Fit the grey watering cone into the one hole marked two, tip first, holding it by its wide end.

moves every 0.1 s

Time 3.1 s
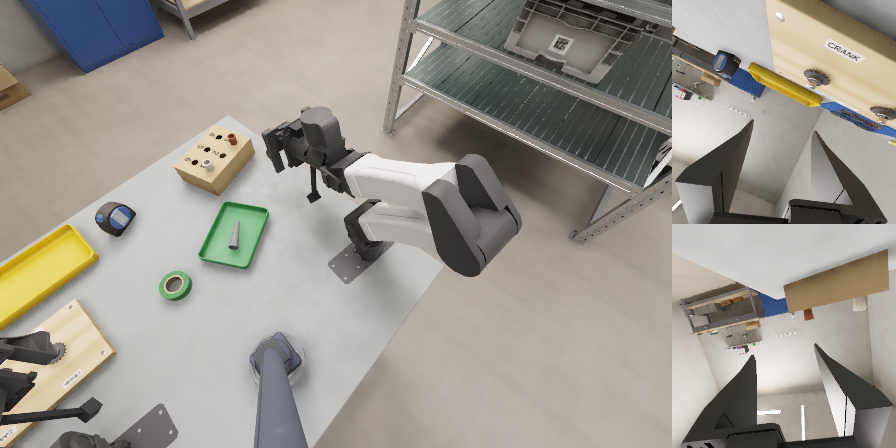C560 R467628380431520570428497430075 L371630265441538571433525430075

hold
R499499497501498498500
R496497493503494494500
R493496487507489488500
R490495480511483481500
R487494474514479475500
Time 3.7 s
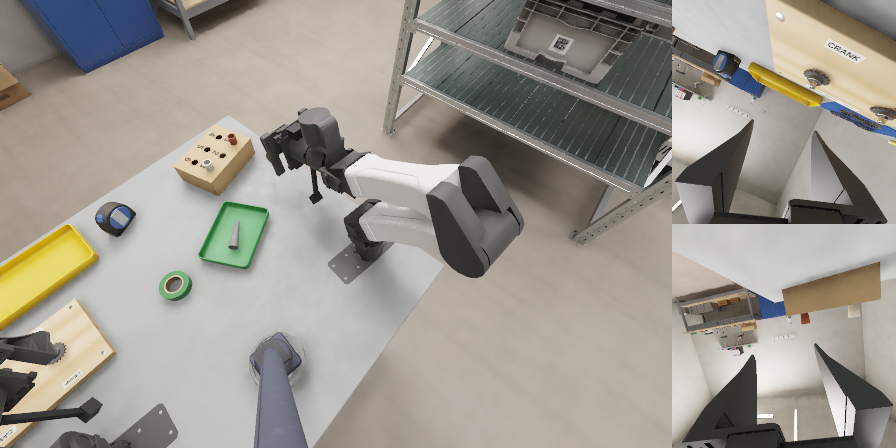C560 R466628377429522566432503426075 L371630265441538571433525430075

R486497470517476470500
R486503466518474465500
R489511465518474461500
R491514465519475459500
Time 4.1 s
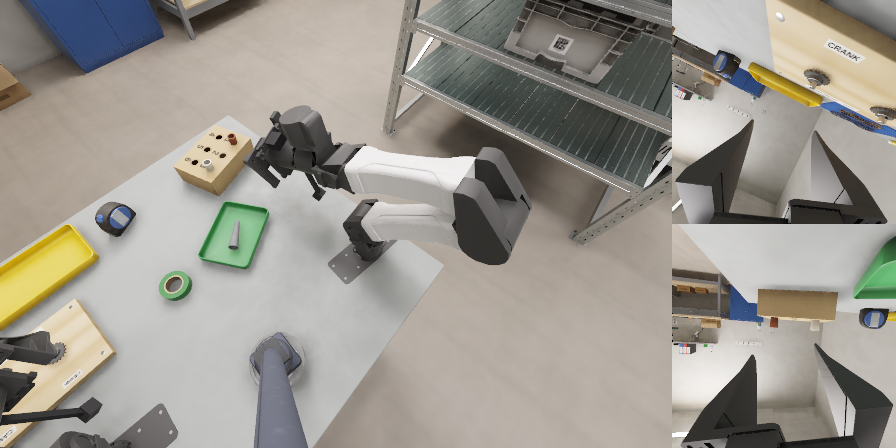C560 R459626367420532550458529414075 L371630265441538571433525430075

R492514467520475459500
R493513467521475459500
R493511468522475460500
R493508469523475461500
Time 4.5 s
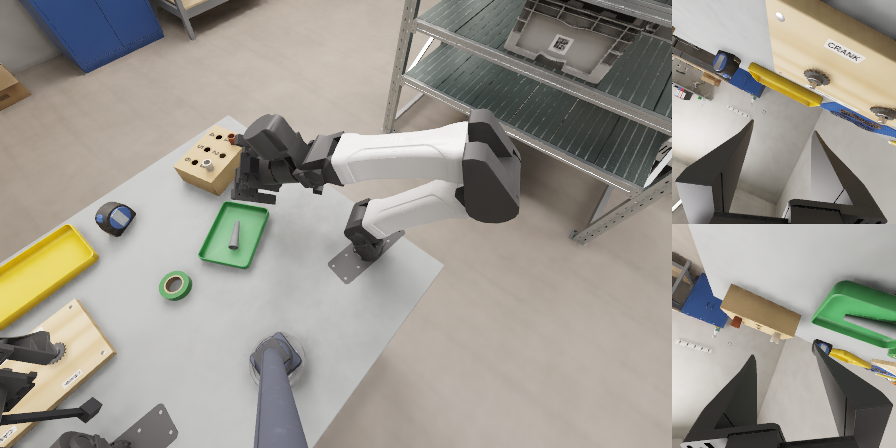C560 R453629355421550536491549413075 L371630265441538571433525430075

R493507470524475462500
R494507472524474463500
R495508472524474463493
R495508474524473463500
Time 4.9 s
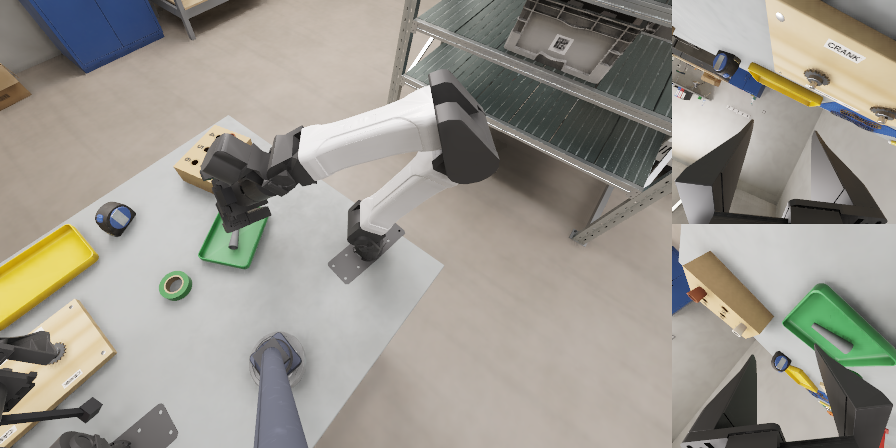C560 R447632343432568526531560426075 L371630265441538571433525430075

R495509475524473463488
R496509478524472463500
R497510480524471463493
R498511483524471463500
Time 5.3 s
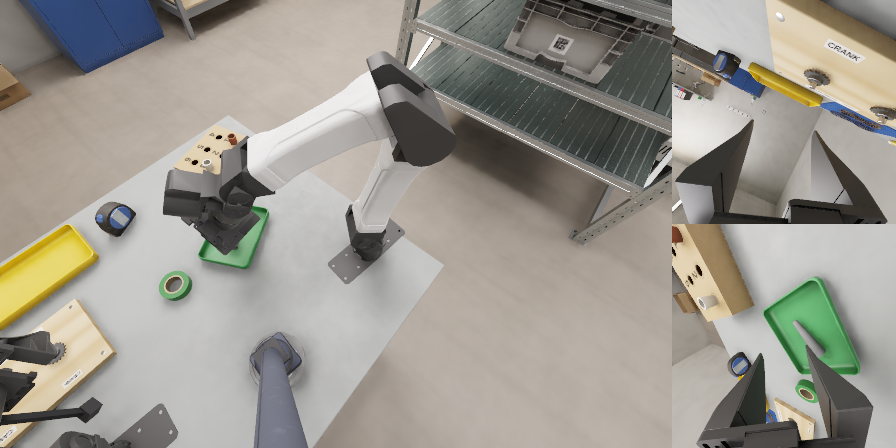C560 R442635332452584524571554454054 L371630265441538571433525430075

R500512485523470463494
R501512489522471464500
R503512492520472467493
R503510496518475471500
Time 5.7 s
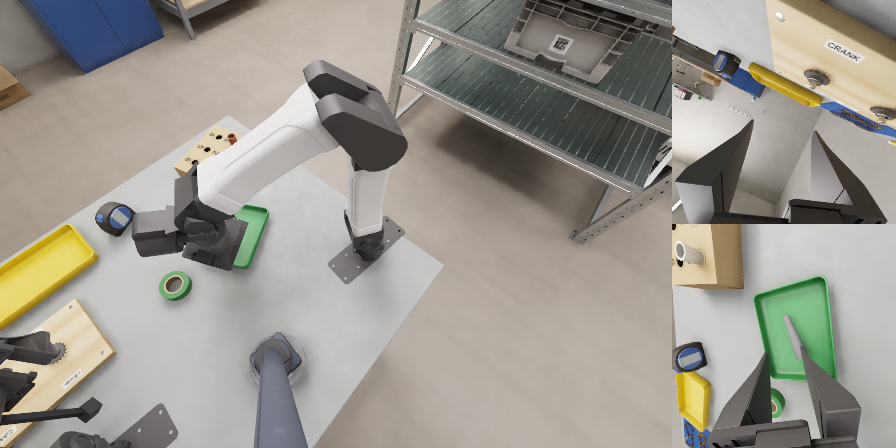C560 R440640327470591528591536480041 L371630265441538571433525430075

R503510499516479475500
R502509501513484481500
R501508502
R500505502
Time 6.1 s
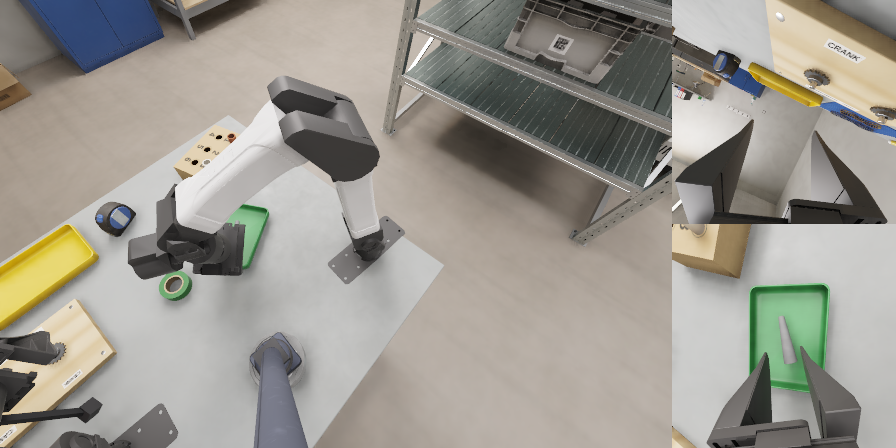C560 R441644325486592535599515501041 L371630265441538571433525430075

hold
hold
hold
R499508496500499500500
R500515491497501501500
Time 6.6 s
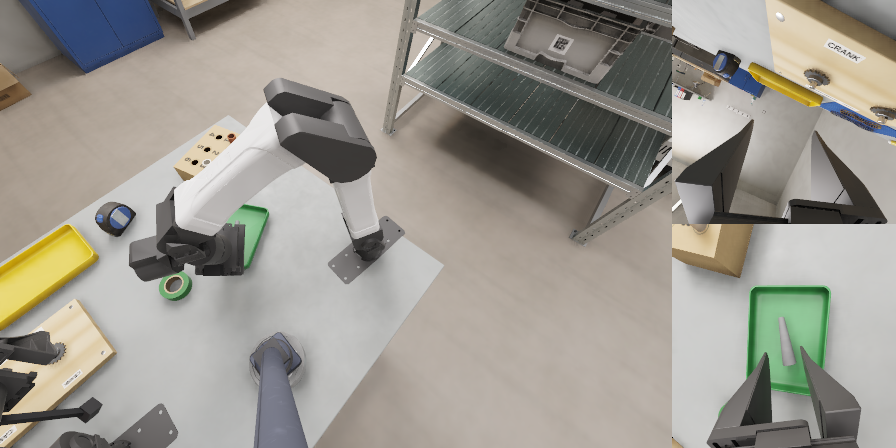C560 R441645326486592536599514502041 L371630265441538571433525430075

R500524486495501502500
R500532484494501502500
R501536484
R500534487
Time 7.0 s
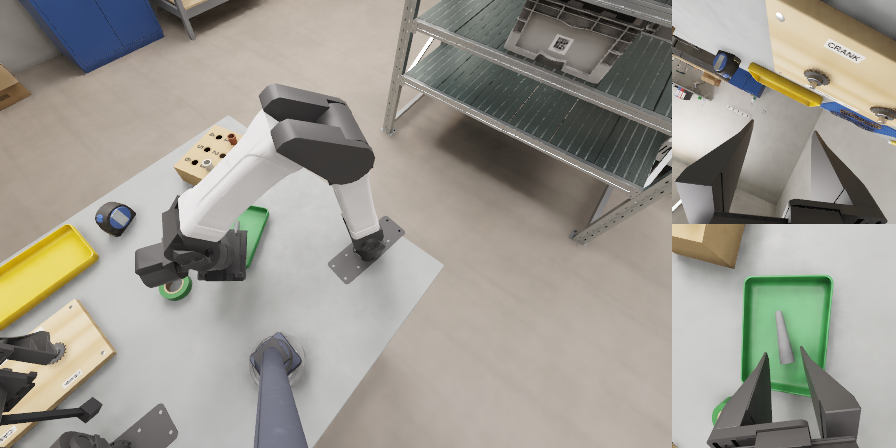C560 R441649323485593534599515503041 L371630265441538571433525430075

R499527490
R499521493
hold
hold
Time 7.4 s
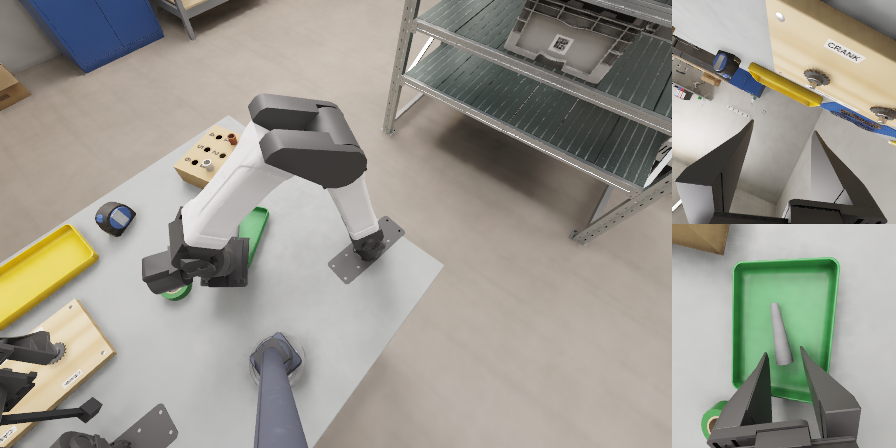C560 R441654322484593533599516502041 L371630265441538571433525430075

hold
R502510495
R503510496498501499474
hold
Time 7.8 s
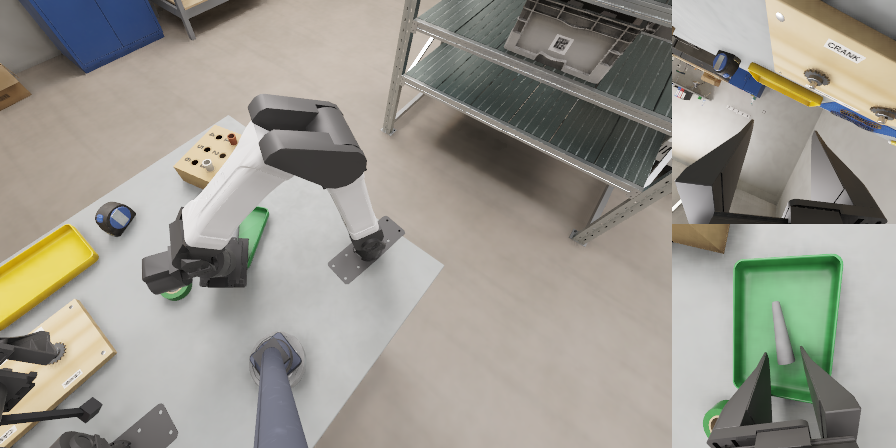C560 R440654322483593533598517502032 L371630265441538571433525430075

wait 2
R503508496
R503498497498501499492
R503485498497501500500
R503471501495505503500
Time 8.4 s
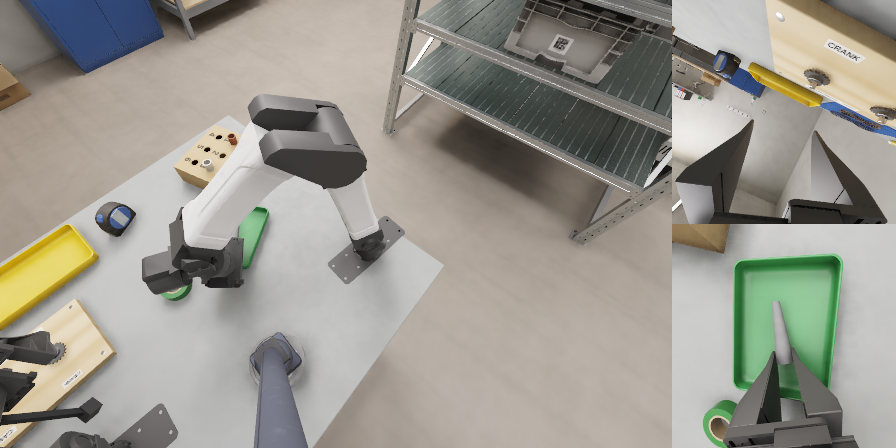C560 R440654322483593533598517502021 L371630265441538571433525430075

R501456505491511508500
R496444510485518516500
R491440516480524523500
R490444522477528526500
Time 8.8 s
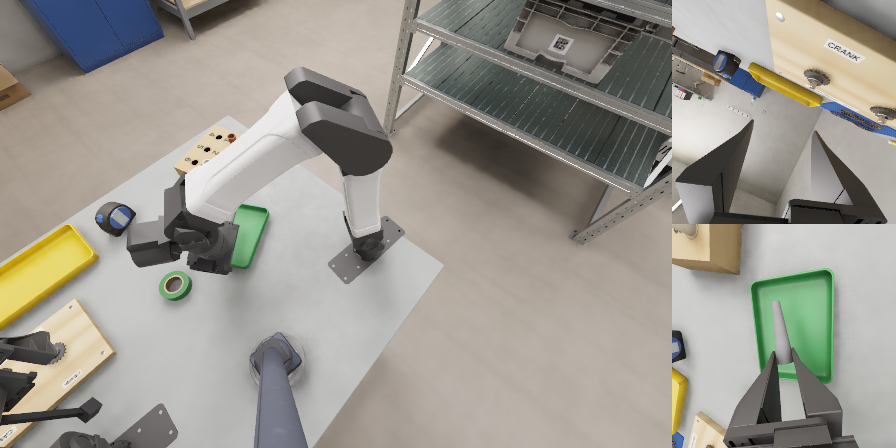C560 R439642325476593527596528489021 L371630265441538571433525430075

R488451525476528527500
R485456527475528528500
R480458529474527530500
R476458534474528533500
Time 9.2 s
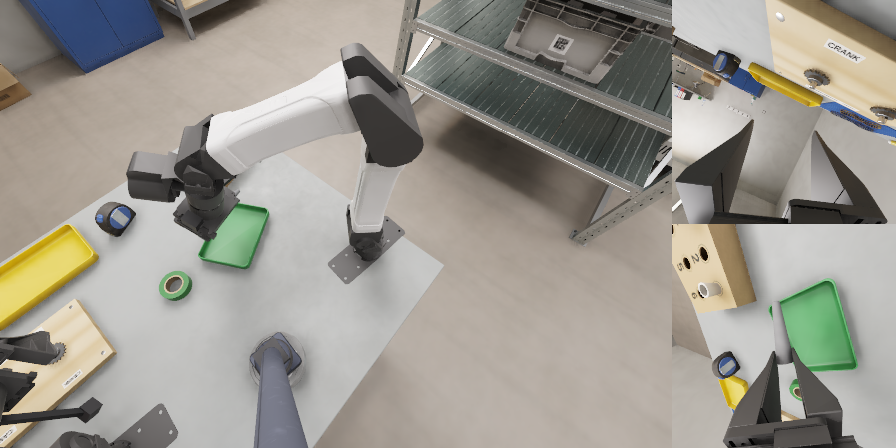C560 R438630337460590518577544454021 L371630265441538571433525430075

R475459539473528534500
R475462542473529535500
R476467545473528535500
R477474545473528534500
